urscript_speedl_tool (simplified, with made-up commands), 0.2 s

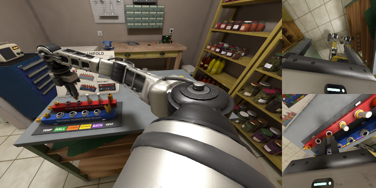R -354 310 392, 0 100 0, 96 0 -28, 13. L -359 110 -195, 0 100 0, 47 0 88, 110. Base. Head -62 38. Camera 428, 0 62 78, 100 0 0

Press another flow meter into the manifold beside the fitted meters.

right: speedl(in_tool([-0.001, 0.002, 0.002, 0.00, 0.00, 0.00]), a=5)
right: rq_move(237)
left: speedl(in_tool([0.000, 0.000, 0.000, 0.00, 0.00, 0.00]), a=5)
left: rq_move(0)
set_base([0.000, 0.000, 0.00])
set_head([0.00, 0.00])
